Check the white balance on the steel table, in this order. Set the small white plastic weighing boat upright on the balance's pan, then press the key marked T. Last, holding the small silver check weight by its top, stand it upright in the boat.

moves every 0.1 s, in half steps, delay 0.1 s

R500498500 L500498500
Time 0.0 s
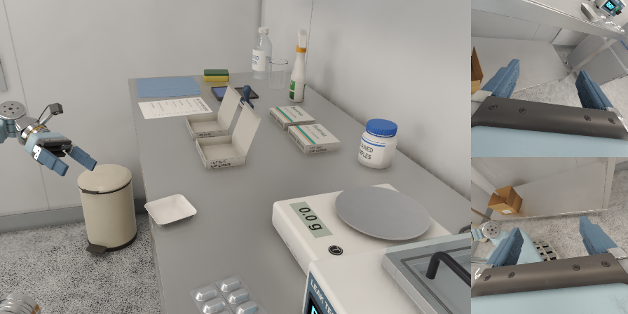C527 R391630259565550557552526418094e305612289 L408622468583535457469465412094e326623425

R500492500 L500494500
R500480500e500482500 L500480500e500482500
R501464502e500464500 L501464502e500464500
R501448502e500450500 L501448502e501450502
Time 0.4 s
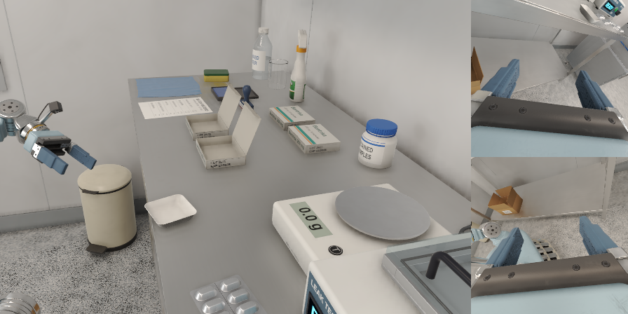C527 R391628259565550557552526418094e306612289 L408620468583535457469465412094e326623425

R500438500e503450500 L501440502e504448502
R500438500e503452500 L500438500e503450500
R500446500e500452500 L500448500e502452499
R501452502e500454500 L500452500e500454500
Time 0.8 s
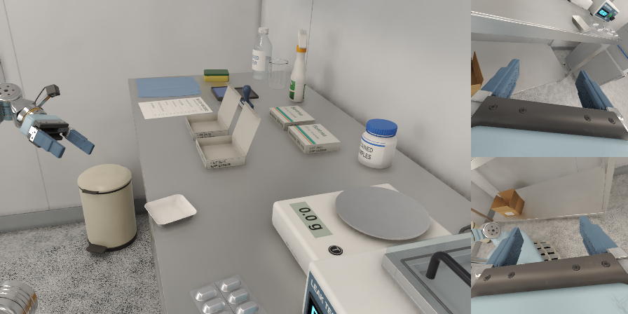C527 R391617259565550557552526418094e306602289 L408609468583535457469465412094e327613425

R501454502e500454500 L500454500e500454500
R501456502e498454501 L500456500e498456501
R500464500e496454501 L501466502e494456499
L501480502
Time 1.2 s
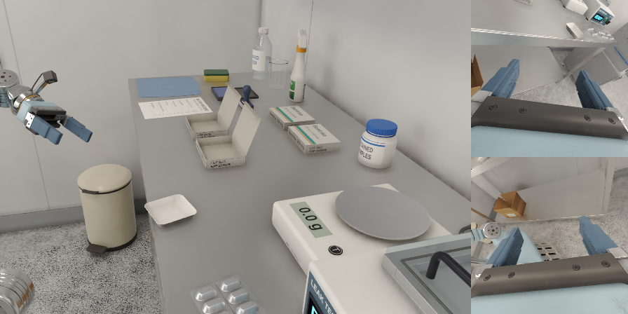C527 R391608260565550557552526418094e306591289 L408600468583535457469465412094e326602425

hold
L500498500
hold
hold
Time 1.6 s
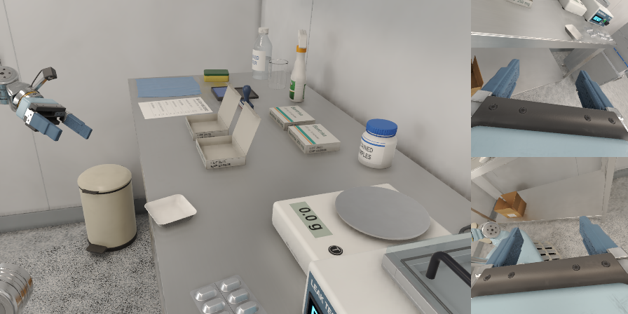C527 R391608259565550557552526418094e306590289 L408600468583535457469465412094e326601425

hold
L516498488502504499500
L533496474503510495500
L553496458507518492500
L564496449508522491500
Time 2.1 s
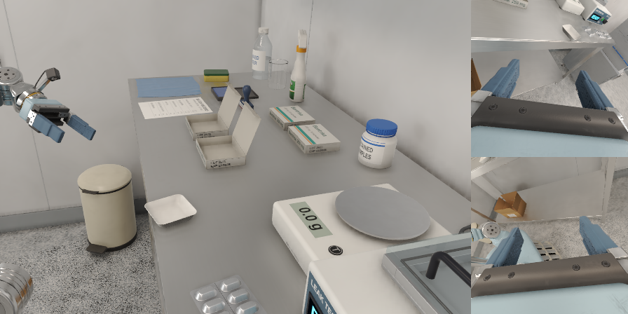C527 R391608259565550557552526418094e306590289 L413599464581534453463468413094e327601425

L579496438510524490500
L585494430510526487500
L591494425510530487500
L591494425510530487500
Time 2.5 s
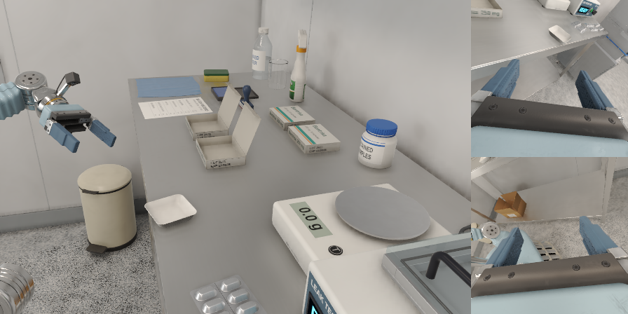C527 R391608259565550557552526418094e306590289 L429599451574532441446476419094e331599430

L593494427510530487500
L590494427512530486500
L588494428510530487500
L585494430510528487500
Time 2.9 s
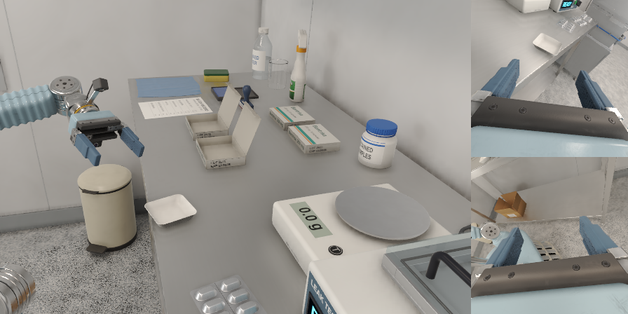C527 R391608259565550557552526418094e306590289 L446598437564531430429487430094e342595438

L579494438507524487500
L571496444509522488500
L560496453507518489500
L549496459507516492500
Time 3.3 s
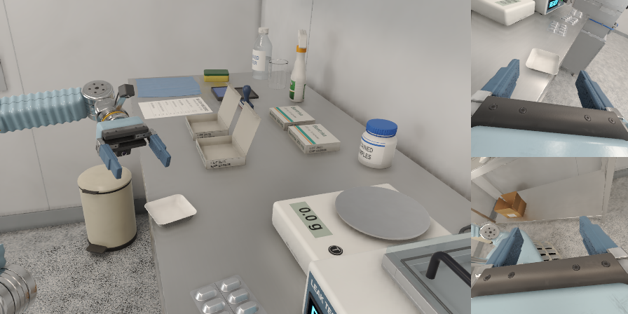C527 R391608259565550557552526418094e306590289 L460598425555531422419496442094e354592443

L536496469503512495500
L528496478502510496500
L517496486
L508498497500502497500
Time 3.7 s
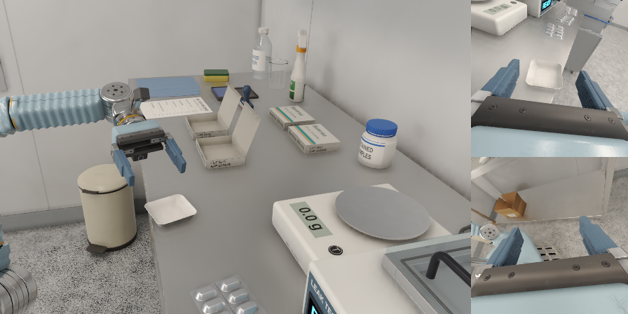C527 R391608259565550557552526418094e306590289 L466598420550531419415499447094e361591444

hold
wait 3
L497496500
L497494500
hold
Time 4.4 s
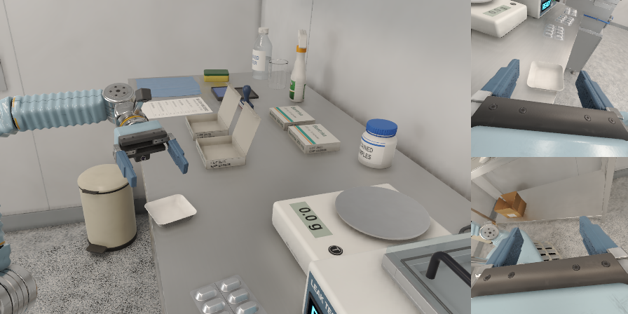C527 R391608259565550557552526418094e306590289 L466598420550531419415500447094e361591444

hold
hold
L507504489
L516512475
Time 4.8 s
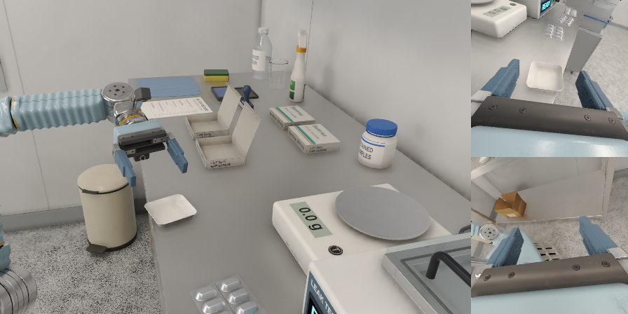C527 R391608259565550557552526418094e306590289 L466597420550531419415500447094e361591444

L525522460
L528526455500498500500
L528528455
L525530460
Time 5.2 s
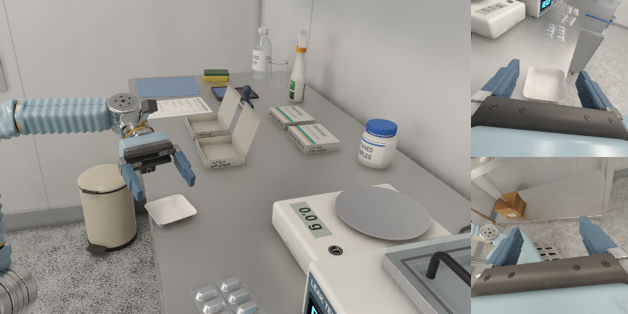C527 R391608259565550557552526418094e306590289 L471602413551531419415500447094e363590443

L518534471
L512534483
L505526491
L503518495
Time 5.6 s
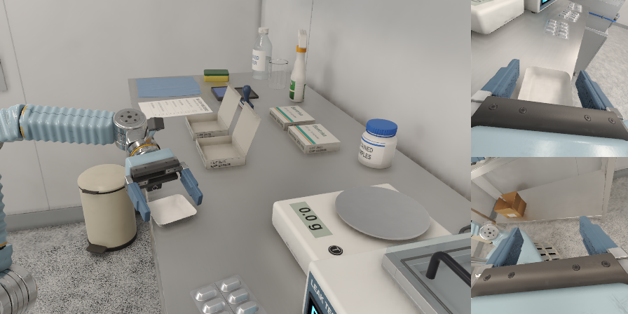C527 R391608259565550557552526418094e306590289 L474608407551531420415500447094e365590443

L500510497
hold
hold
hold
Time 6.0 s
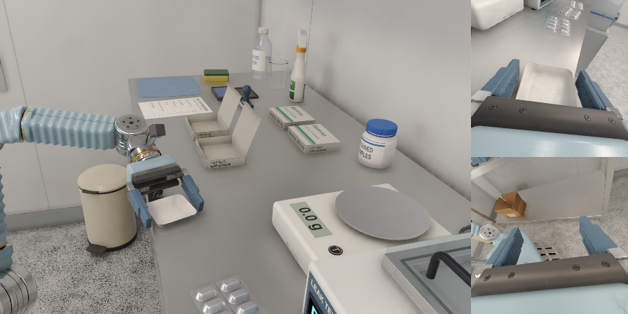C527 R391608259565550557552526418094e306590289 L475611407551531420415500447094e366590444

L498496501500500500496
hold
L498498501500500500496
L498498501
L498498501500500500496
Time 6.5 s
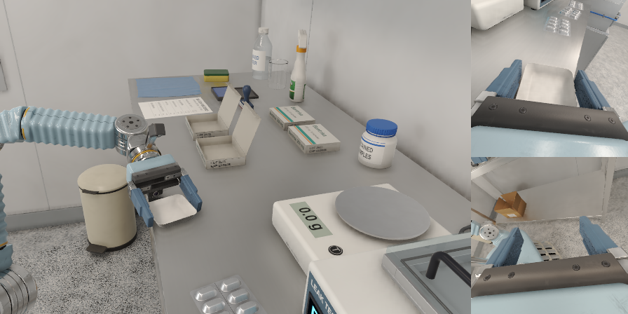C527 R391608259565550557552526418094e306590289 L475611407551531420415500447087e366590444

hold
L498496501500500500496
hold
L503486500500500500496
L512470499500498500505
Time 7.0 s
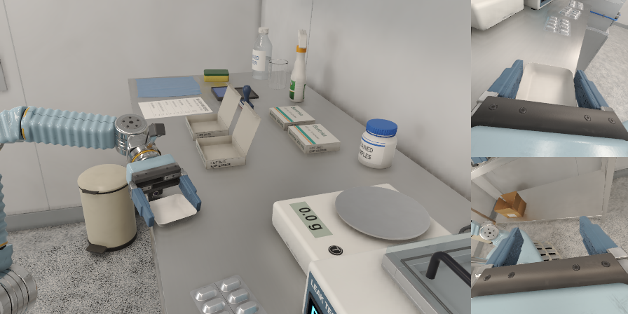C527 R391608259565550557552526418094e306590289 L475611407551531420415500447083e366590444

L522446498500494500500
L530428496500492500500
L548418496499488498500
L568416492499482498500
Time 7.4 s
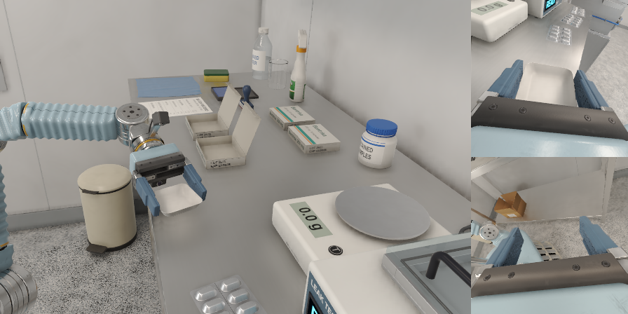C527 R391608259565550557552526418094e306590289 L478602406553532421417500444083e368589442

L591428492499476498500
L608446489499470498500
L619468490499466498500
L624482489499464498500
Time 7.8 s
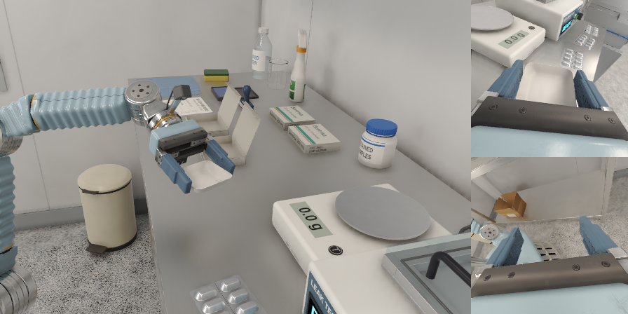C527 R391608259565550557552526418094e305590289 L494589405563532429425500434083e379587439

L624490489499464498500
L622494490499464498500
L622494490500462497500
L619494493500464497500
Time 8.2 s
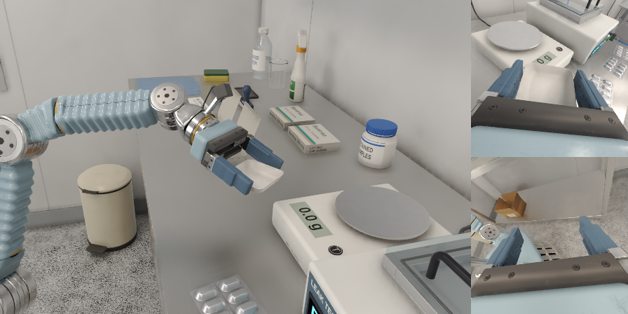C527 R391608259565550557552526418094e305590289 L520587402579532447444499417083e399587433

L611494492500466497500
L601494492499470498500
L587494490499474498500
L573494493500478500500
